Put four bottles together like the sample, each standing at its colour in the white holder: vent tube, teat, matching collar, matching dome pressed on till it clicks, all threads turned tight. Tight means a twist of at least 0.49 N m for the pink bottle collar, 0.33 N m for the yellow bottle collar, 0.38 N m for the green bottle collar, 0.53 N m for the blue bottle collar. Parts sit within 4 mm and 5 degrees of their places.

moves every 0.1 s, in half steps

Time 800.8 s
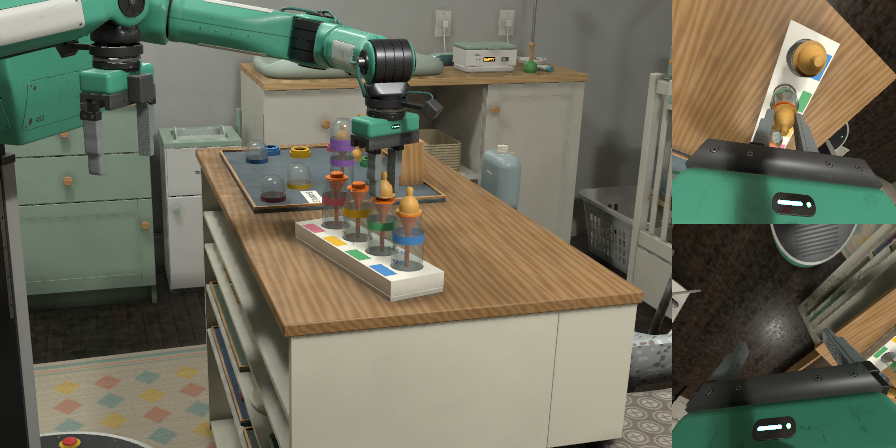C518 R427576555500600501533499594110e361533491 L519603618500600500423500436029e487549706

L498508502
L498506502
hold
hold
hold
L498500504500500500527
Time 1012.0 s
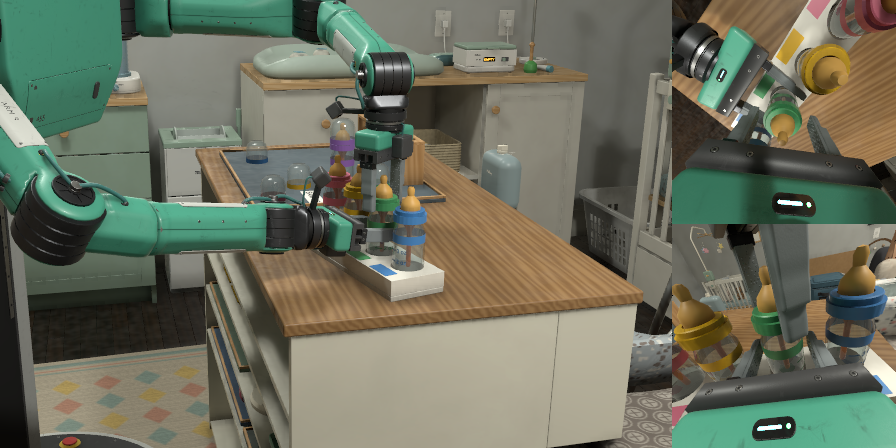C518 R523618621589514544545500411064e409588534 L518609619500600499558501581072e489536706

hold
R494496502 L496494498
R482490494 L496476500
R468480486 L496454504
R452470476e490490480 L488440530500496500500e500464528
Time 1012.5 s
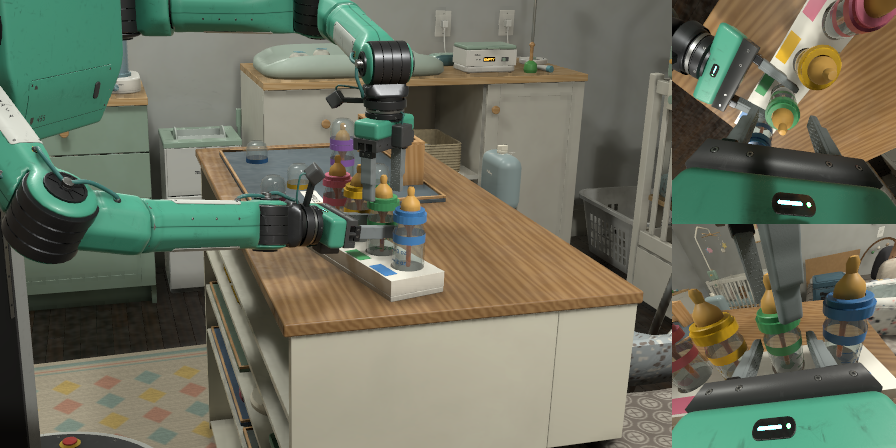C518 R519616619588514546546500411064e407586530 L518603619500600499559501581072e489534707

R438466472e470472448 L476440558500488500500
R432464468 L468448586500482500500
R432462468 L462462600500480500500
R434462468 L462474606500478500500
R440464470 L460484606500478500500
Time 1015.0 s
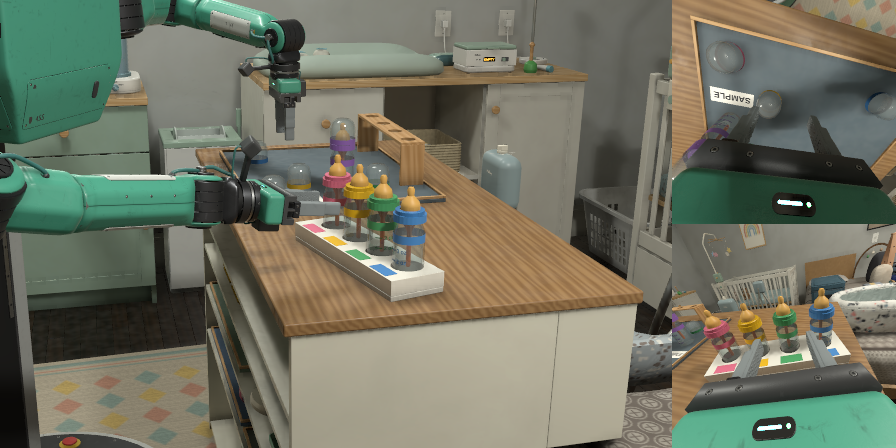C518 R497604608588514546547500412064e392575510 L468608753500600499469501595072e396538807

L458518604500480500500
L458518604502480500500e408500498
L458518604502478500500e416502494
L458516604502478500500e426504490
L458516602500478500500e434504488
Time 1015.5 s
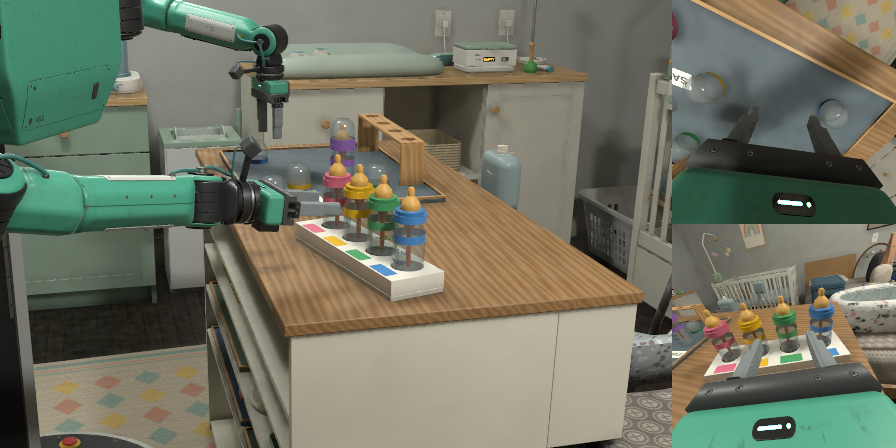C518 R497604607588514546547500411064e392575510 L459613778500600499453500588072e372539806

L460518602500480500500e444504488
L460518600502480500500e450504488
L462516590502482500500e462500490
L470510568500486500500e474502492
L480506546500490500500
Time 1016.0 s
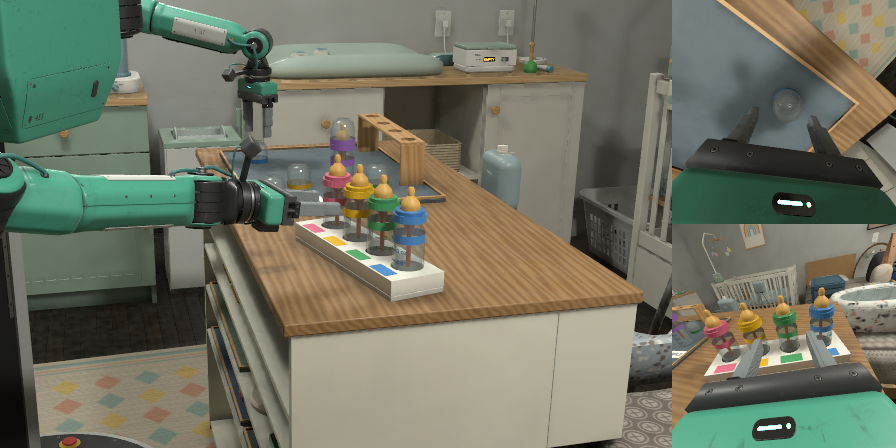C518 R497603608588514546547500411064e392575511 L450618803500600499438501578072e359540803

L490502522
L496500506502498500500
hold
hold
hold
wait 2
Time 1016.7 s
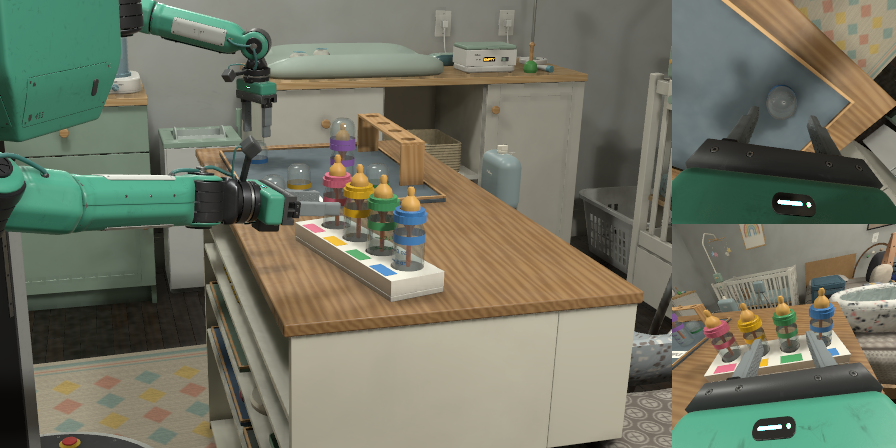C518 R497604608588514546547500412064e392575511 L449618805500600500437500577072e359540802

R496500496
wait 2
L498496498
hold
L498504494
L500518490
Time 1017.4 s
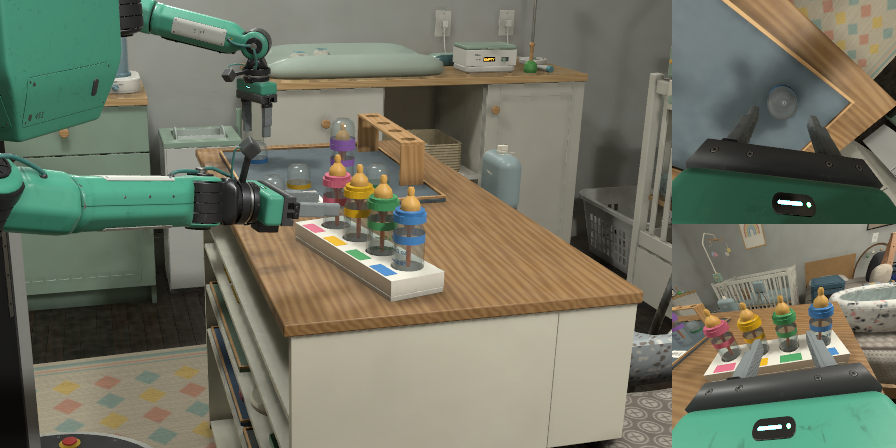C518 R496604607588514546547500411064e391575511 L449618804500600500437500577072e359540802

L500532490
L500544494e516510504
L498546498e512516502
R498498500 L496536500
L496526500
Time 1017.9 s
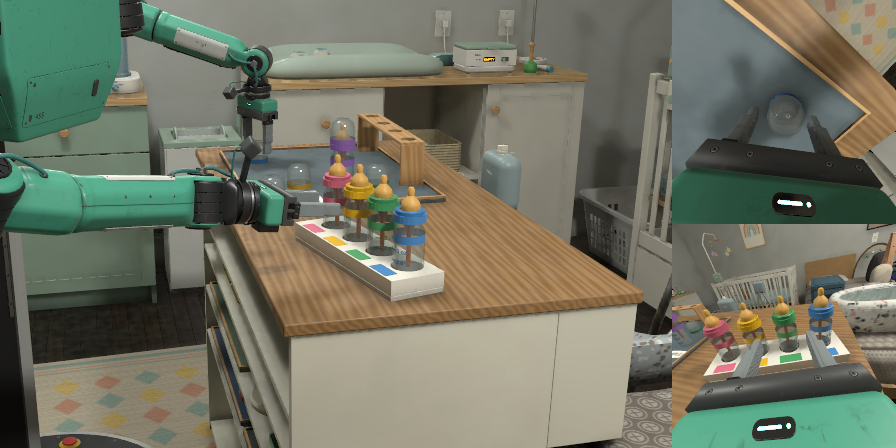C518 R497604607588514546547500411064e391575511 L450629803500600500437500577072e362542803

L498522498
L500514498
R498498498 L498504500
hold
hold
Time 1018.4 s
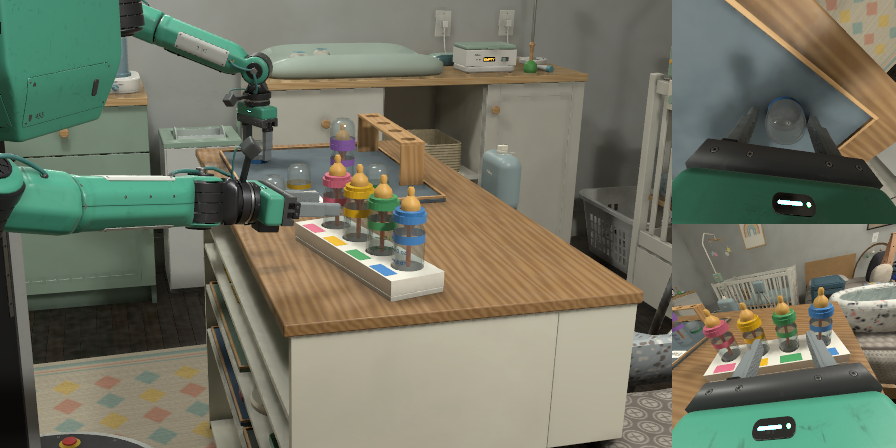C518 R497604607588514546547500411064e391575511 L450632803500600500437500577072e363542803

hold
L498498498500500500478
hold
hold
hold
hold
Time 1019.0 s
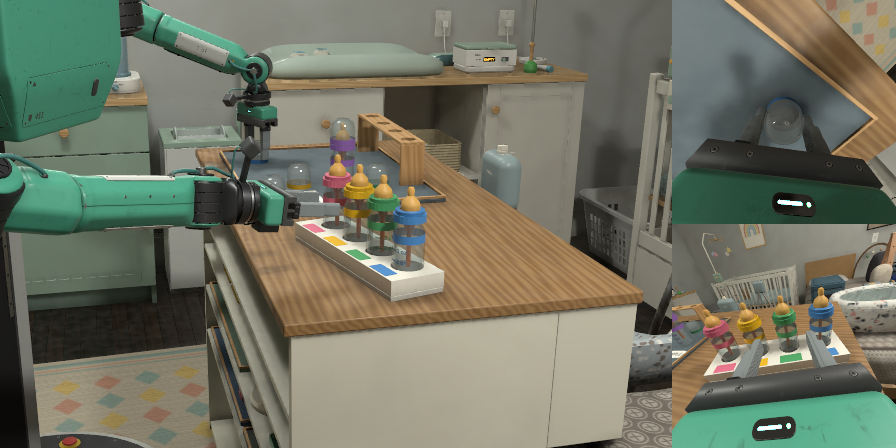C518 R497604607588514546547500411064e391575511 L449632803500600500437500577053e363542803

hold
L498496500
L498494498
L498482496
L500466494e492500498
L508452474
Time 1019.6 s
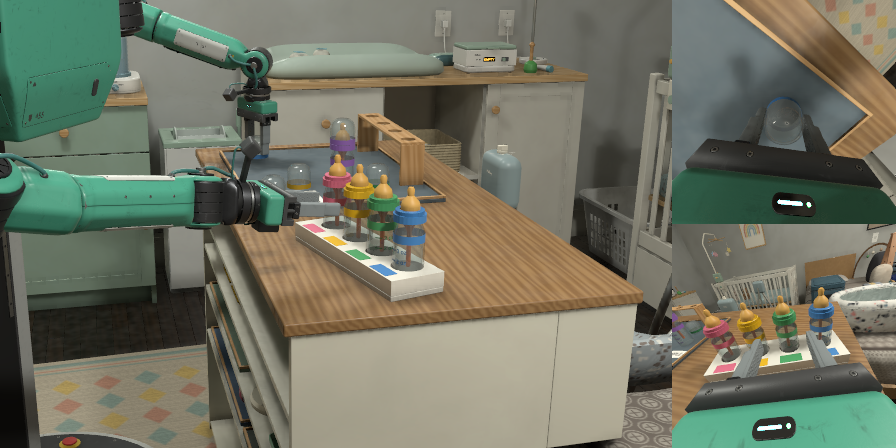C518 R497604607588514546547500411064e391575511 L450628802500600500437500577053e362542803

L520446442500498500500
L532450416500496500500e532496508
L538462402500494500500e548504510
L540470396500494498500e556500512
L540472394500494498500e566500512
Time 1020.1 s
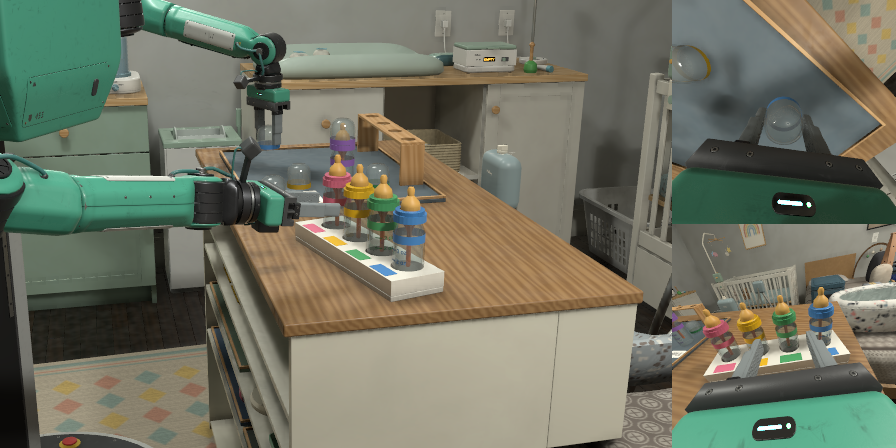C518 R497604607588514546547500411064e391575511 L458618782500600500434500575053e370541805

L540472392e580500510
L540472392500496500500e590500508
L538472394500494500500
L540470394498494500500
L540472392498496500500
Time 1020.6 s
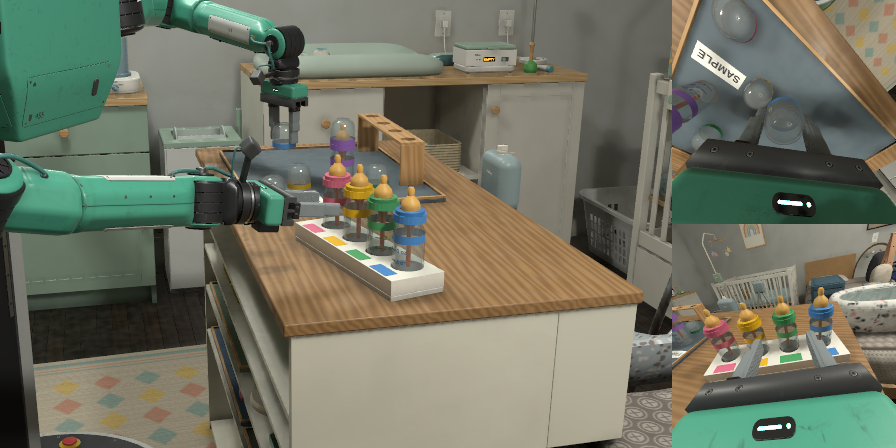C518 R497604607588514546547500411064e391575511 L470610752499600500430500571053e393540807

L540472392498496498500
L538472392500494498500
L538470392500494498500
L540470392498496500500
L540470392498496500500
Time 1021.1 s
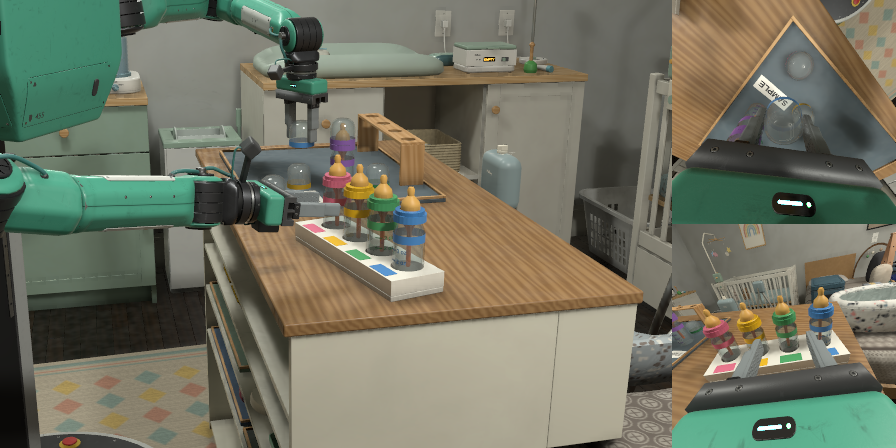C518 R497604607588514546546500411064e391575511 L479604727500600500427500568053e425534800

L540470392498494498500
L538472392e612466432
L536472392498496500500
L538470394500494500500
L538470392500494500500
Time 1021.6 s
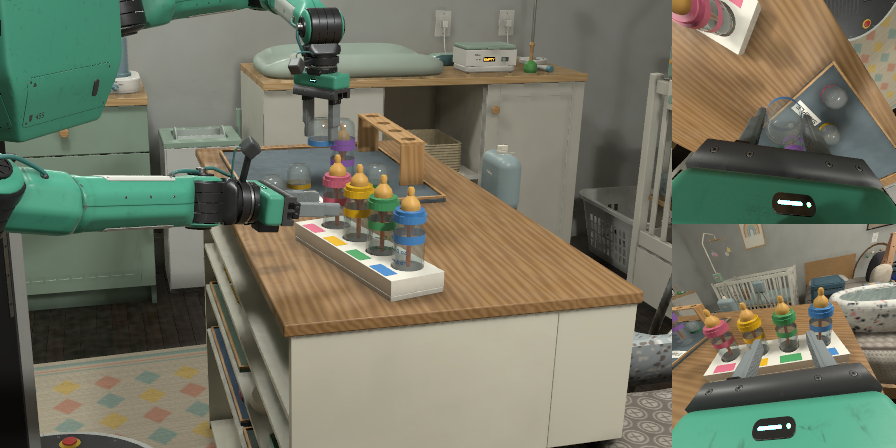C518 R497604607588514546546500411064e391575511 L491597696499600500423499564053e453526783

L538470392498496498500
L538470392498496498500
L538472394498494500500e572476400
L536474394500494500500e564474400
L538478392500496498500e558480396
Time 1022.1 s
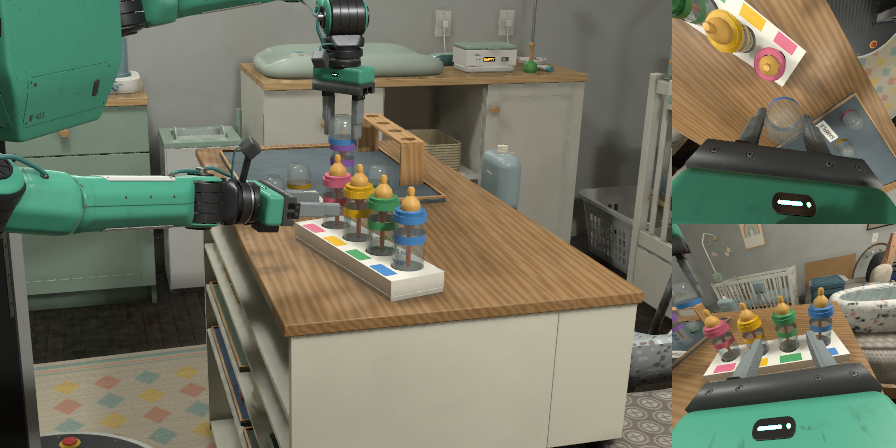C518 R497604607588514546546500411064e391575511 L502590668500600500420499561053e473520759

L538484392500496498500e552490394
L538490392498494500500e546498392
L538494392498494500500e540500388
L540496392e532502390
L538498392498496498500e526506388
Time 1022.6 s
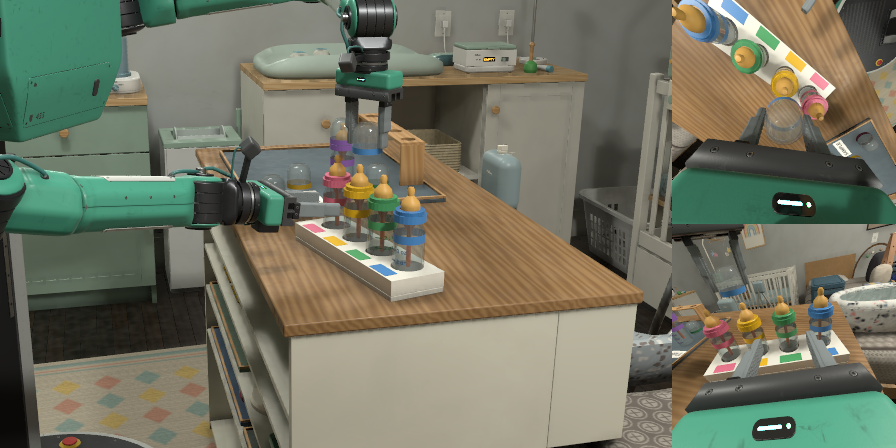C518 R497604607588514546546500411064e391575511 L513588640499600500418500557053e485518730

L538500394500494498500e520510384
L538498394500494500500e514512378
L540498394500494500500e506516378
L540500396498494498500e498514380
L538500400498496498500e490516380
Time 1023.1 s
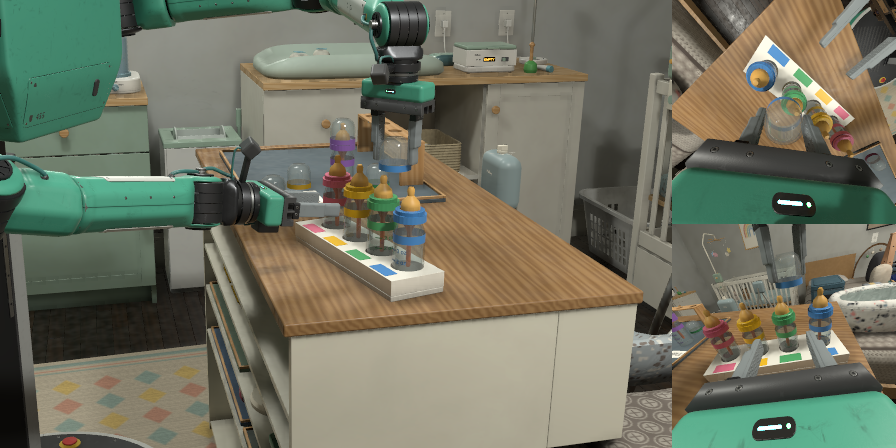C518 R497604607588514546546500411064e391575511 L524588611499600500415500553053e488521700

L530498418500496498500e486518392
L522498442
L514498468
L506498490
L500498502498500500500
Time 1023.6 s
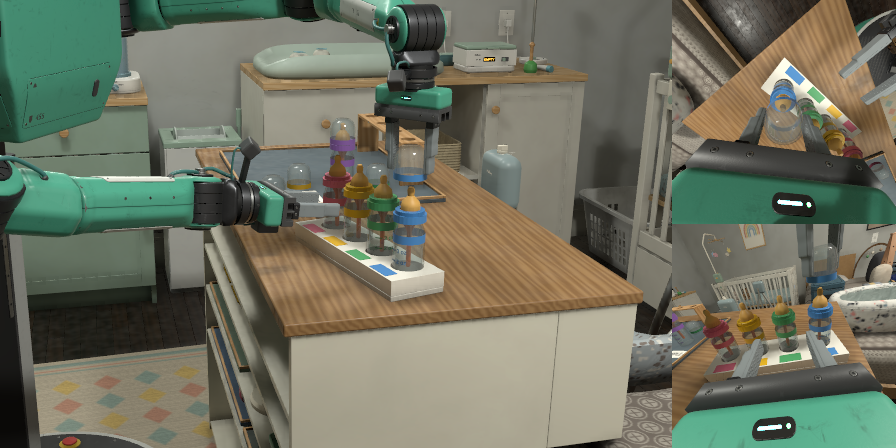C518 R496604607588514546547500411064e391575511 L528588600500600500414500551053e485523682

hold
hold
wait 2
L500498506
hold
hold
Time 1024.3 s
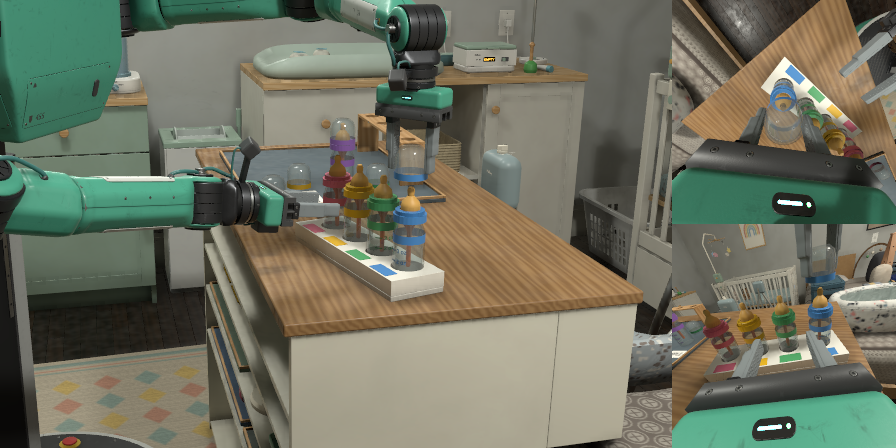C518 R496604607588514546547500411064e391575511 L529588600500600500414500551053e485523683

hold
L496516500500500500496
L496534498500500500509
L498548500
L498548502
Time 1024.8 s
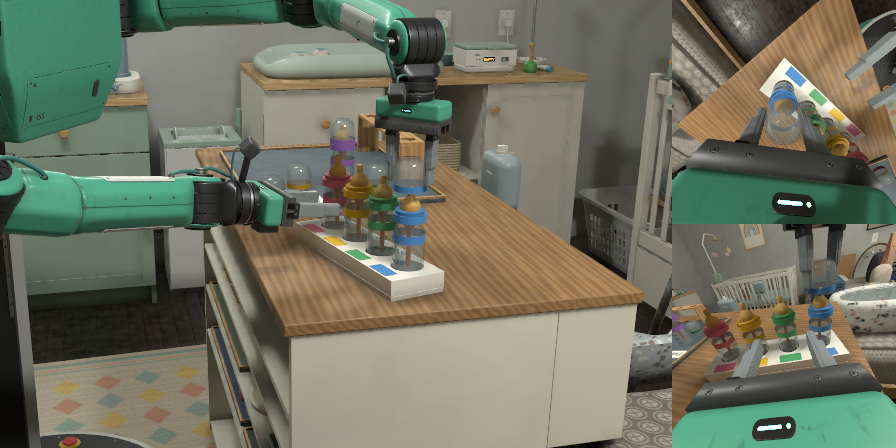C518 R496604607588514546547500411064e391575511 L529595600500600500414500551052e485527682

L498538502
L498524502
L498510502
L496508502
L498508502500500498509
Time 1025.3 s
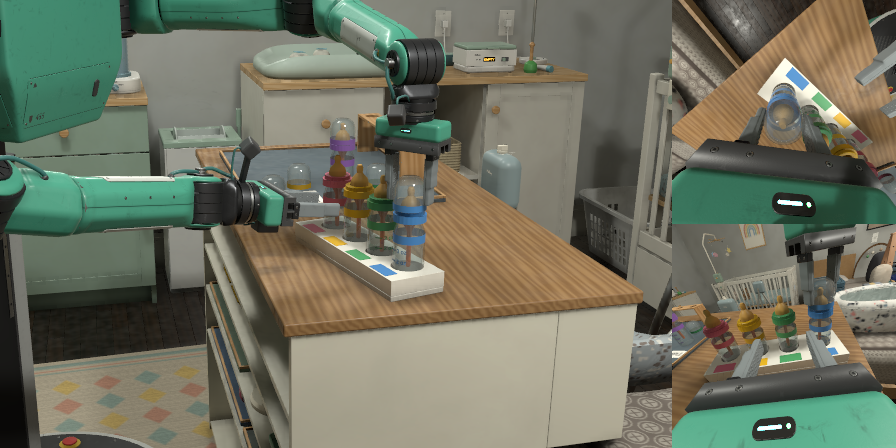C518 R496604607588514546547500411064e391575511 L529601600500600500414500551053e485530682

L498510502500500500509
L498510502500500500509
L498508504
hold
hold
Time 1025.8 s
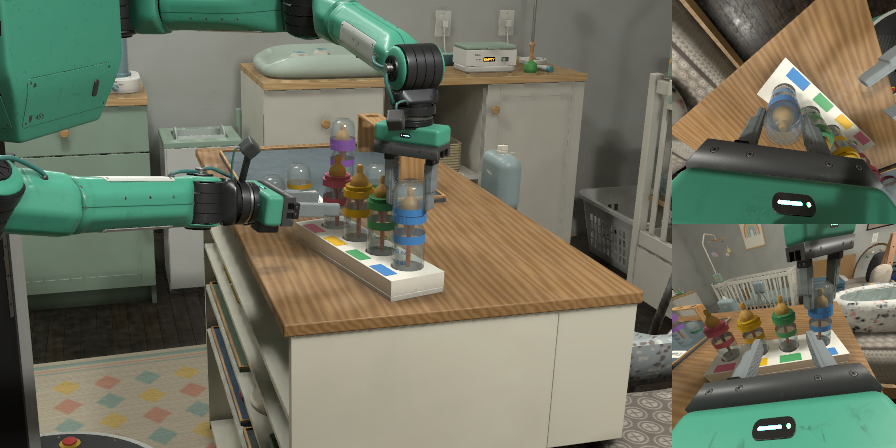C518 R496604607588514546547500411064e391575511 L529603600500600500414501551053e485531682

hold
L498504502500500502512
hold
L498496502
L498480502
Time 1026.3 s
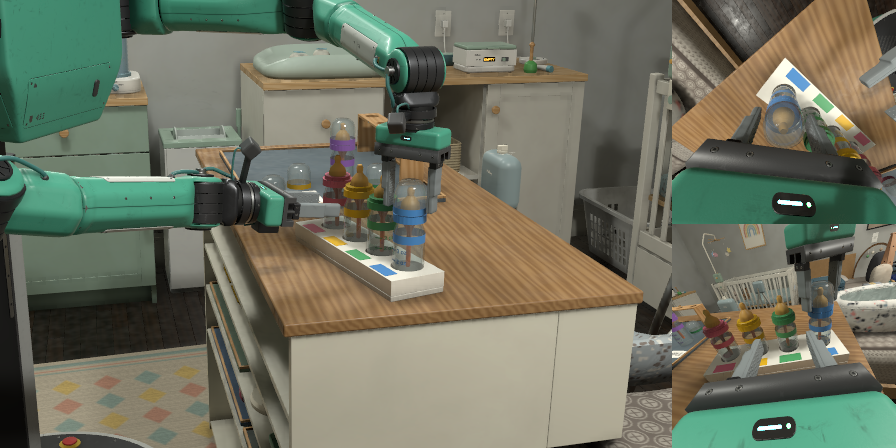C518 R497604607588514546547500411064e391575511 L529604600499600500414500551065e485532681

L498466502
L498452502
L498446504
L498450504
L498466504
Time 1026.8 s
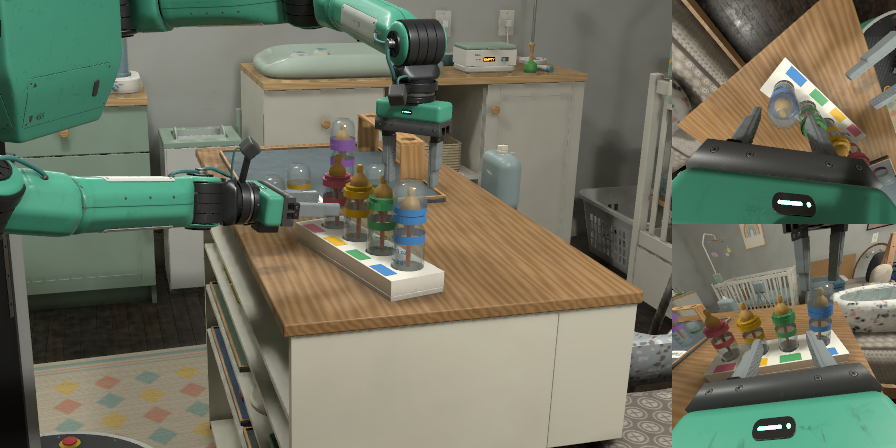C518 R496604607588514546547500411064e391575511 L529593600500600500414500551065e485526682

L498482502
hold
L498498502
hold
L498498504500500500460
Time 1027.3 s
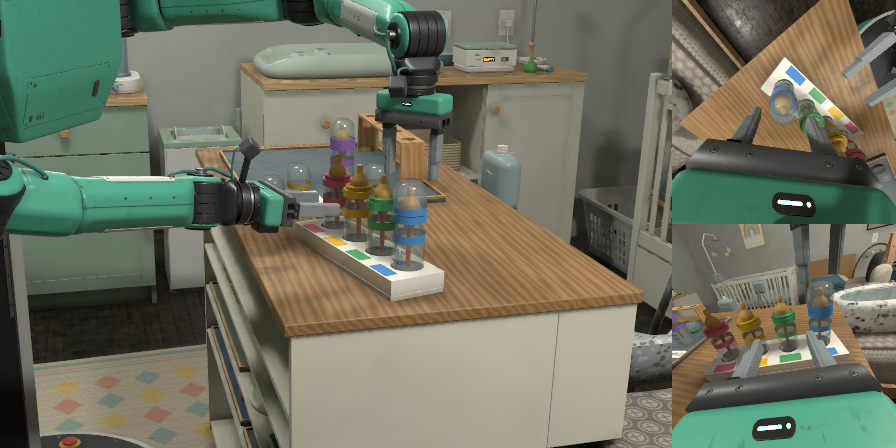C518 R496604607588514546547500411064e391575511 L529591600500600500414500551064e485525682

L498498502500500500460
L498498502500500498460
L498498502500500498469
hold
hold
hold
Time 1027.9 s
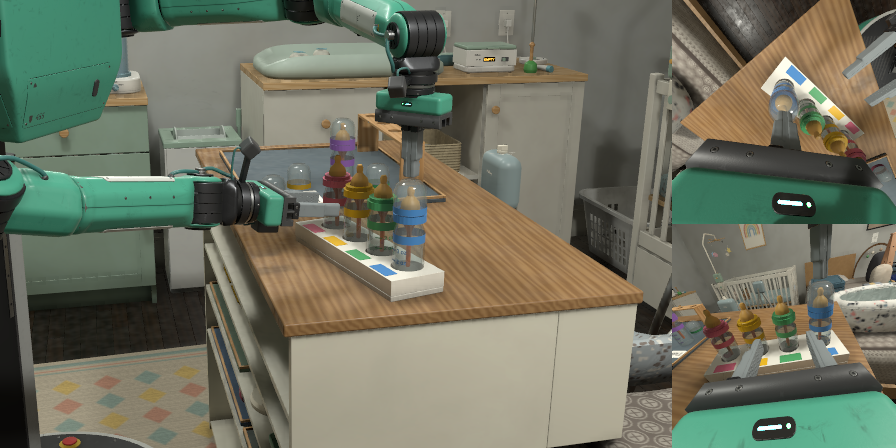C518 R496604607588514546547500411064e391575511 L529591600500600500414500551000e485525682

L498502502
L498504502
L498506502
L498506502
L498506502
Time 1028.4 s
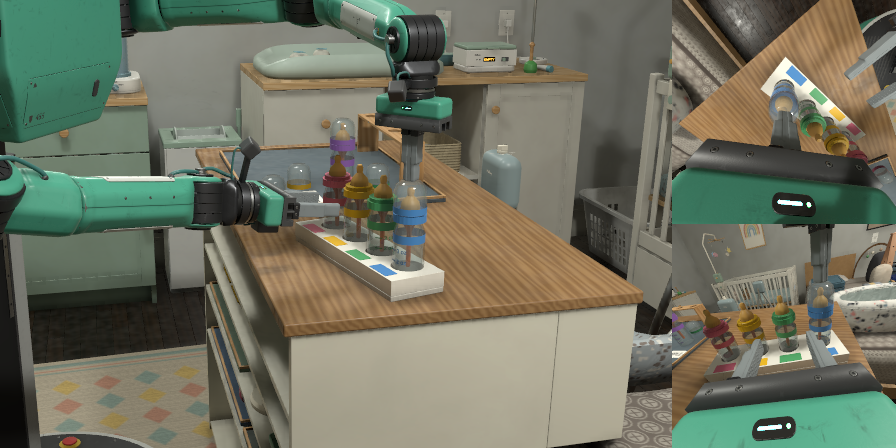C518 R496604607588514546547500411064e391575511 L529592600500600500414500551000e485526682

L498508504
L498514504
L498522504
L498528504
L498532504
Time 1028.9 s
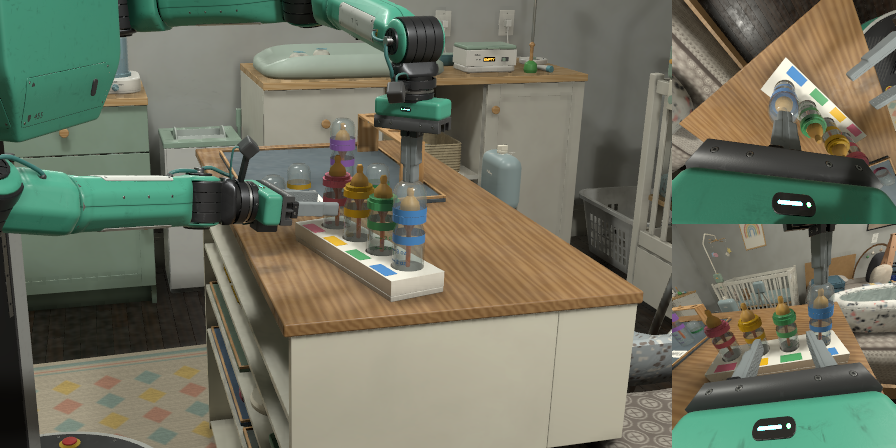C518 R496604607588514546547500412064e391575511 L529593600501600499414501551000e485526682

L498532502
L498530504
L498520504
L498508504
L498496504
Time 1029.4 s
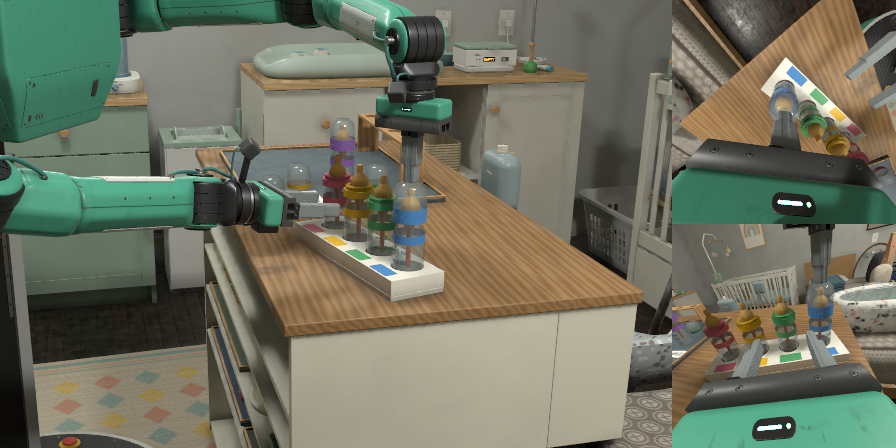C518 R497604607588514546547500411064e391575511 L529593600500600500414500551000e485526682

L496484504
L496482504
hold
hold
hold
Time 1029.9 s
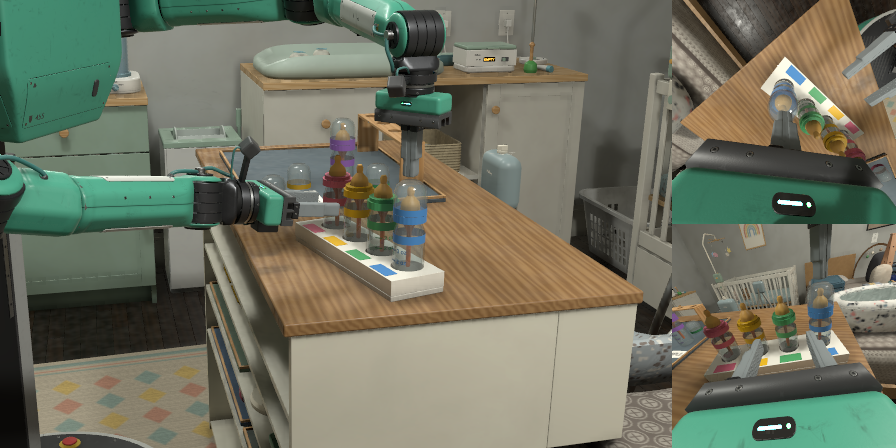C518 R496604607588514546547500411064e391575510 L529591600500600500414500551000e485525683

L498480510500496500540
L498464522500492500540
L496472552498480500540
L494496580500468500540
L496512598500462500526
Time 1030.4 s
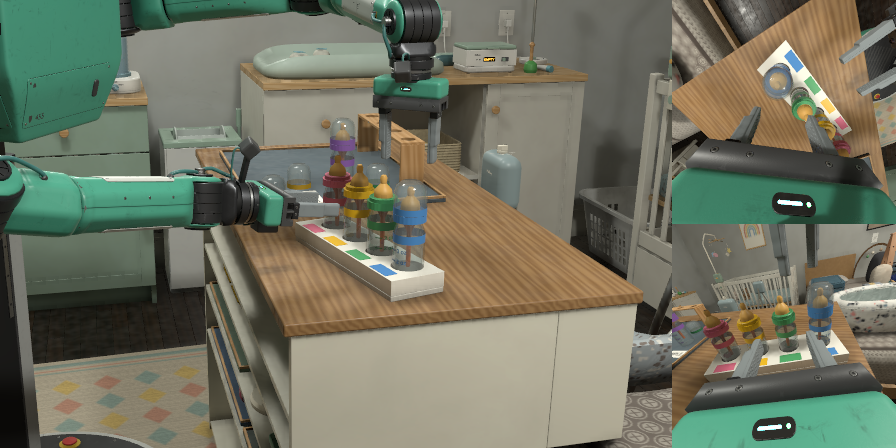C518 R496604607588514546547500412064e391575510 L528587612501600500407500536072e487521693

L496518600500460500500e508496588
L494520600500460500500e502496592
L494518598500460500500e498498588
L494518600500460500500
L494518600500460500500
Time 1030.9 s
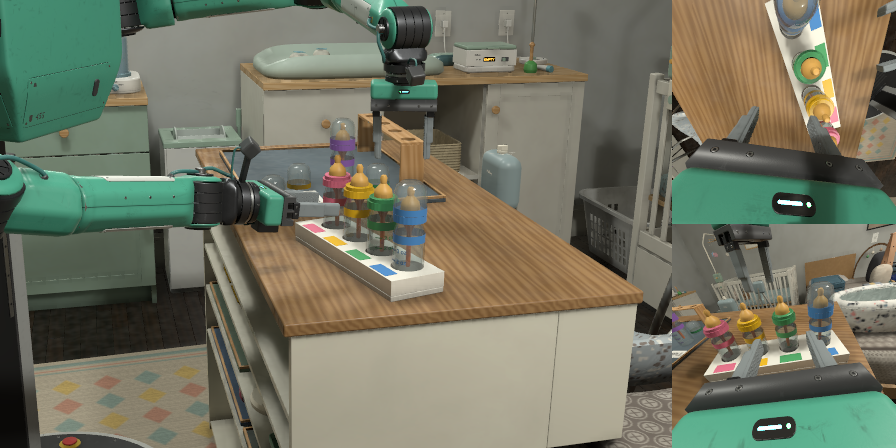C518 R496604607588514546547500412064e391575511 L527592638501600500400501500072e487520719

L494520600500462502500
L494518598500462502500
L494518598500460500500
L494518598500460500500
L494520598500460500500e474502572
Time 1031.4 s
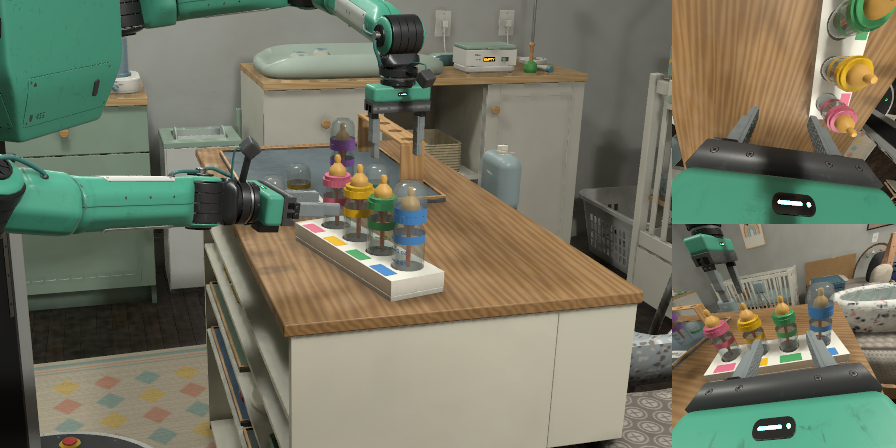C518 R496604607588514546547500412064e391575511 L526598663500600499406500465072e482522742

L494520598502460500500
L494518598502460500500
L494516598500462500500
L494518598500462500500
L494518598500460500500
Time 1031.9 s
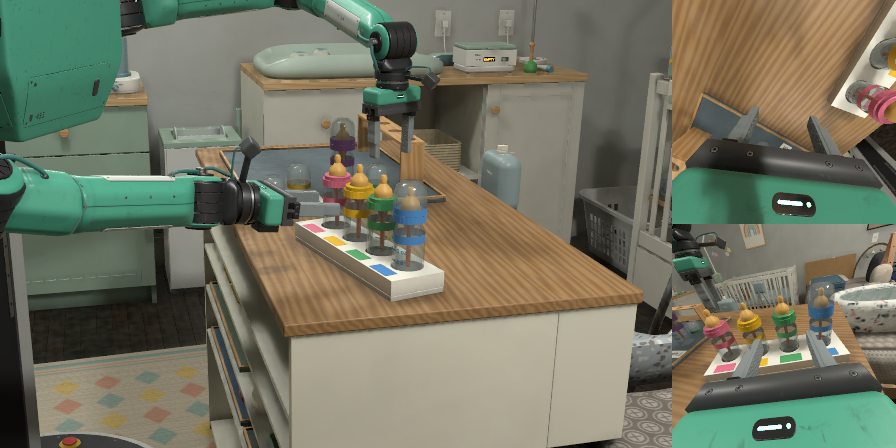C518 R496604607588514546547500412064e391575511 L525603689500600499425500434072e472524761

L494518598502460500500
L494518598502460500500e458508556
L492518596500460500500e458508552
L492518596500460500500e458508548
L494518596500462500500
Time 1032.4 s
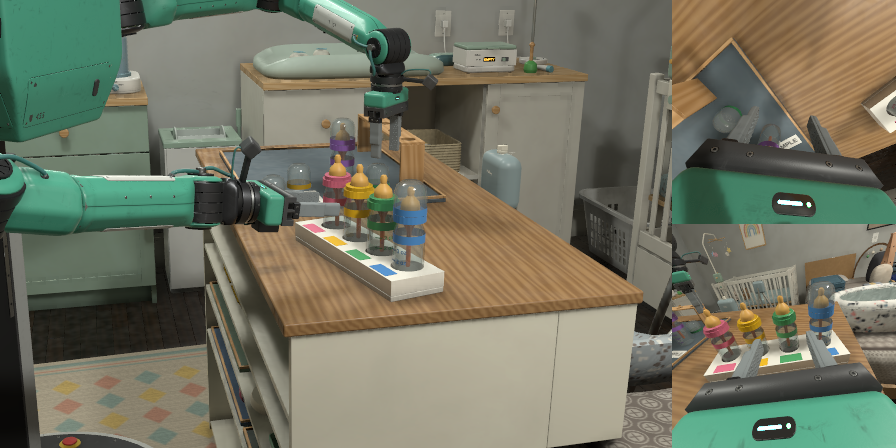C518 R497604607588514546547500412064e391575511 L523609715500600499454499411072e460527777

L494518598500462500500
L492520598502460500500
L492522596502460500500
L494524592500462500500
L494524586500466500500
